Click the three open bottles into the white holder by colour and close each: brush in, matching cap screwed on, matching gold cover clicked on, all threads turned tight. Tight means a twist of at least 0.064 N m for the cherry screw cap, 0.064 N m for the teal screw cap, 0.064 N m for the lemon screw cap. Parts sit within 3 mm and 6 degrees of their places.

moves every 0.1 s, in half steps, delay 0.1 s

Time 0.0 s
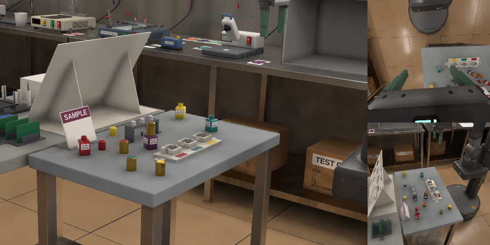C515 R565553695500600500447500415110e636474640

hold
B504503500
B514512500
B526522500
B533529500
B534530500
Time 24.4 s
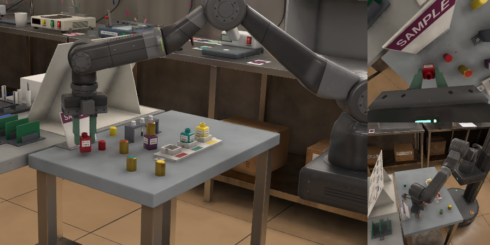C515 R438619637500600500592500540030e524528627

R563404504499478498500
R588416506500478500500
R605436506500478500500
R615460507499478498500
R620480507499478498500
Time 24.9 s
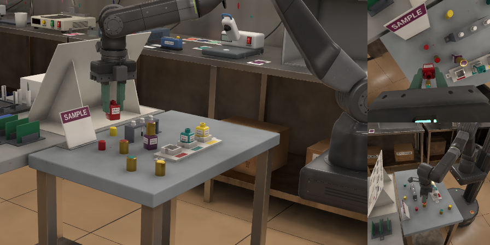C515 R459598638499600500582500558030e542505628

R621502509500476500500
R618520508500476500500
R606548506499478498500
R591568505499478498500
R559572504500478500500
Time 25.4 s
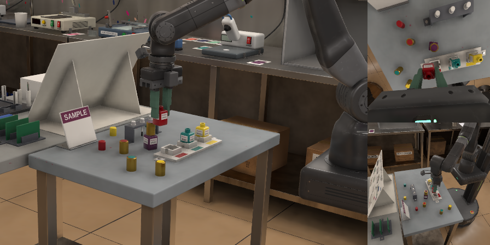C515 R489604640500600500567500574030e562489630

R529560502500480500500
R511536502500488500500
R504510500500496500500
hold
hold
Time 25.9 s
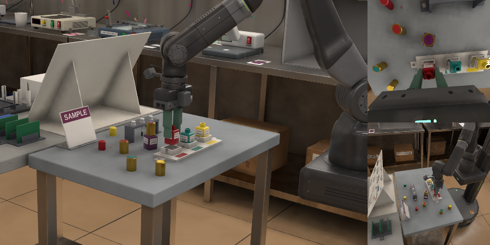C515 R495615641500600500558500582030e560491630

R503506501
R501514502
R500520500
R502524499
R503526501
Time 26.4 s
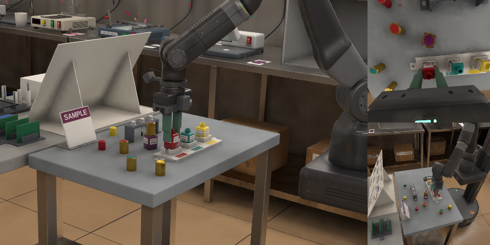C515 R495619641500600500558500581030e558492630

R503524501
R502520499
R502526499
R502528499
hold
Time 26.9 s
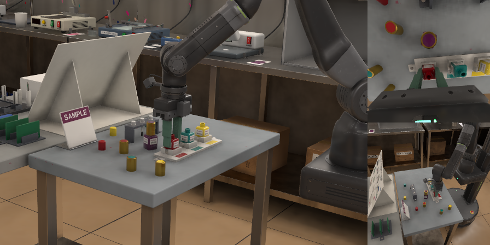C515 R495622641500600500558500581030e555494629

hold
hold
R502510499
R502498499
R502496499
hold
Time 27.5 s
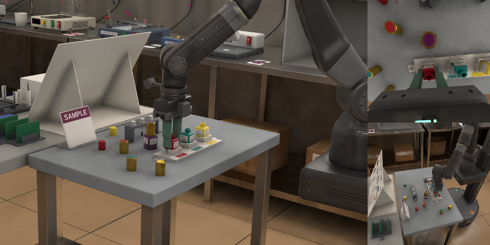C515 R495622641500600500558500581030e555494629

R502494499
hold
hold
R502496499
R502496499500500500511
R502498499
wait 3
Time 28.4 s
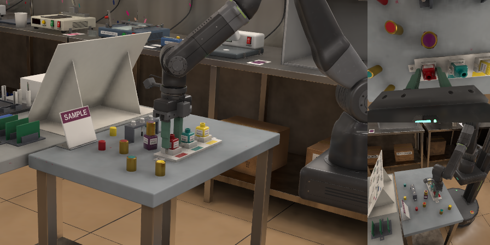C515 R495622641500600500558500581041e555494629

hold
R501464504
R497430510
R476416532
R452426556499500498485
R436448575
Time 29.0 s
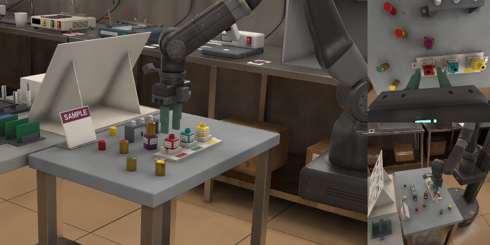C515 R492610644499600500558500581041e561490631

R427472586
R424496590
R427512586
R445528565
R467536542
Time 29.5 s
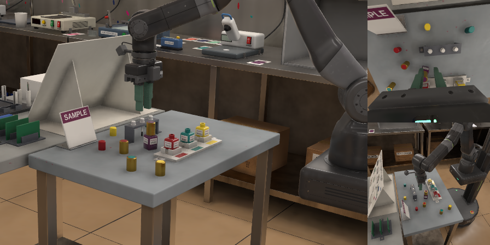C515 R473604666501600500558500581026e549499641

R485524518
hold
hold
hold
R501516502501500502500
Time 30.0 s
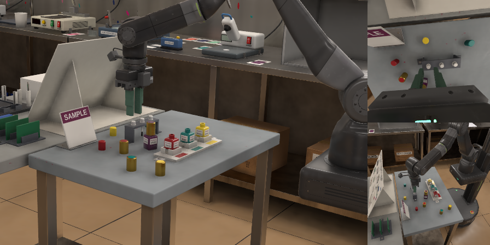C515 R468609671501600500558500581026e543504644

R500532500
R500534500
R502524499500500500474
R503512501
hold
